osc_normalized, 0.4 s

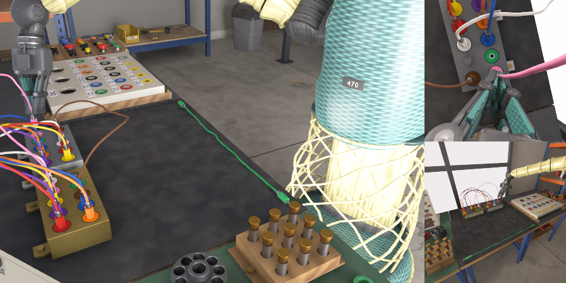R 825 -564 117, 28 24 -93, 64 -77 0, 3. Base. Camera 1173 352 531, -64 -57 -51, -67 75 0

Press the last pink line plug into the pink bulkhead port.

[-0.002, -0.003, -0.039, -0.005, 0.005, 0.000, 1.00, 0.000, 0.000, 0.000]
